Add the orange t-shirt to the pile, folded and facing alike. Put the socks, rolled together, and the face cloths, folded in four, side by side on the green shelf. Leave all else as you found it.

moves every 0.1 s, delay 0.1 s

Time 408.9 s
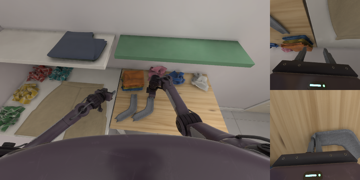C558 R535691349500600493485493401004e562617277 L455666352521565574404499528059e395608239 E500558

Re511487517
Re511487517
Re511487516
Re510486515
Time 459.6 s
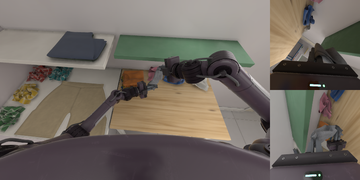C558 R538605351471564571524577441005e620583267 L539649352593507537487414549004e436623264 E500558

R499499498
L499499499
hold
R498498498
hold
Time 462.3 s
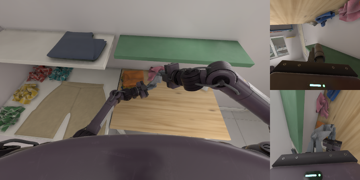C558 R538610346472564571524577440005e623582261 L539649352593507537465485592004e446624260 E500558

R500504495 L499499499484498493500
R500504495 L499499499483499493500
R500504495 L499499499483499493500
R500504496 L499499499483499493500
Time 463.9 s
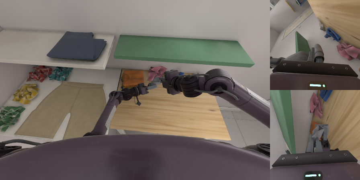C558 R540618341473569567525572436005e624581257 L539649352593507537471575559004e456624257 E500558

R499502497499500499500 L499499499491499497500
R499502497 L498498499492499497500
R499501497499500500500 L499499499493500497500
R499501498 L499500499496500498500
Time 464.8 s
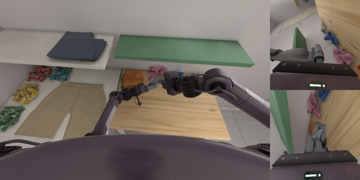C558 R540620340474571566526571434005e624582258 L539649352593507537476586544004e456624257 E500558

R500501497 L499499499493499497500
R500502497 L499499499491499497500e498500502
R500502497499500499500 L500499499490499496500e494500504
R500503497 L499499499489499495500
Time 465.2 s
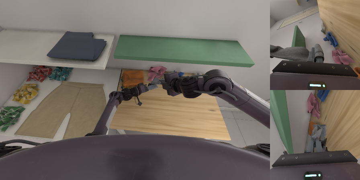C558 R540621340474571566526571434005e624581257 L539649352593507537478591536004e456624257 E500558

R500504498 L498500499488499495500
R501504497499500500500 L499499498487499494500
R501503497499500500500 L500499498486499494500e501499502
R500504497499500499500 L500499499485499494500e497500503
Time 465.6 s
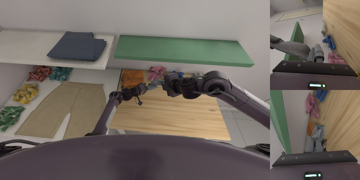C558 R541623339474572564526569433005e624581256 L539649352593507537485597519004e457624257 E500558

R500505497499500499500 L498499500485499494500
R500505497499500499500 L498499499484499493500e499499503
R500505497 L499499499484499493500
R500505497499500500500 L499500499484499494500e500500502
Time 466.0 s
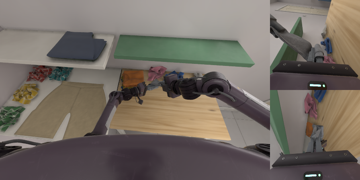C558 R541625338475573563527568432005e624582256 L539649352593507537495600495004e456624257 E500558

R500506497499500499500 L499499499485499494500
R500506497499500499500 L499499499485498494500e500499501
R500505497 L499499499486498494500
R500505498499500500500 L499499499486499494500e499499503
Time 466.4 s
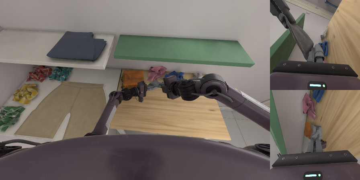C558 R541628338476575562528567431005e624582256 L539649352593507537504596472004e456624257 E500558

R500505498 L499499498486499494500
R499505498 L499499499487499495500e499500503
R500505497499500499500 L499499499488499495500
R500504497 L498499499489499495500e498500503
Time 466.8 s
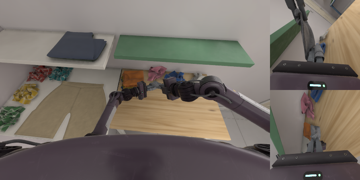C558 R542631337475575561528566430005e624582255 L539649352593507537512587453004e456624257 E500558

R499504498 L499499499489499495500
R499504498 L499499499490499496500
R500503499499500500500 L499499499491500496500
R500503499 L499499499492500496500
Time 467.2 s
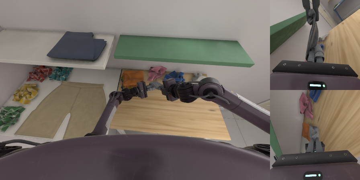C558 R542633337476576561528565430005e624583254 L539649352592507538519577439004e457624256 E500558

R499502499 L499499499493499497500e499500503
L499499499
hold
R499499498
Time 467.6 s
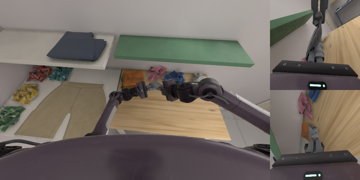C558 R542634337476576560528565429005e624583254 L539649352592507537522571433004e456624257 E500558

hold
hold
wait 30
R499502498499500499500 L499499499496500498500
R499504498 L499499499492500497500
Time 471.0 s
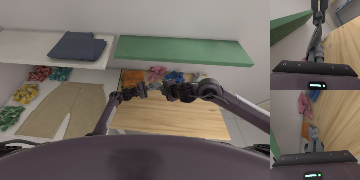C558 R542634337476577560528564429005e624583254 L539649352592507537522570432004e456624257 E500558

R499506499499500499500 L499499499490499496500e499500504
R499507499498500499500 L499499499488499495500
R499508499497500499500 L499500499486499494500e499499504
R499509499497500499500 L499499499485499493500
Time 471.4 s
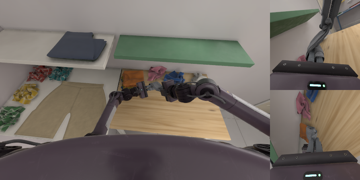C558 R542637337477578558529562427005e623585255 L539649352593507537527556422004e457624257 E500558

R499509499497499499500 L499499500484499493500e501500503
R500508499498500499500 L499499499484499493500
R499508499498500499500 L499499499485499494500e500499502
R498508499497500499500 L499499499486499494500
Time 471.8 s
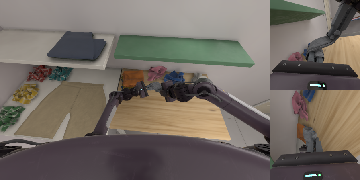C558 R542641337478581555530559425006e622587256 L539649352593507537533533411004e457624257 E500558

R498507501497500499500 L499498500487499495500e498499503
R497506502497500499500 L499498499487499495500
R497505503498500498500 L498499499488499495500e498500502
R498505503498500498500 L499499499489499495500
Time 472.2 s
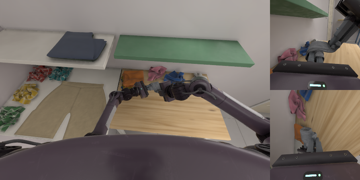C558 R541645338479583551531555423006e619590259 L539649352593507537536512407004e457624257 E500558

R498504502498500499500 L499499499491499496500
R498502501 L499499499493499497500e498499503
R499501500 L499499499496500498500
L499499499
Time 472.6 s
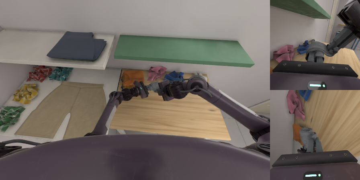C558 R541647339480585549532553422006e617592261 L539649352593507537537498407004e456624257 E500558

hold
hold
R499499499
hold
L498498499
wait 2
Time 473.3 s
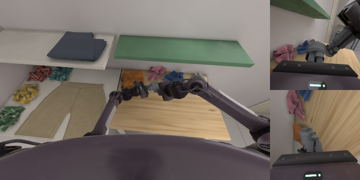C558 R541647340480585549532553422006e617592261 L539649352593507537537498407004e456624257 E500558

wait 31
R500500498499500500508
R500502497499500500520
R500504496
R500507495
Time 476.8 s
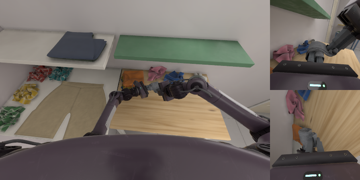C558 R541648339480585549532553421018e617592261 L539649352593507537537498407004e456624257 E500558

R499510496
R499512498
R498513499
R498512499
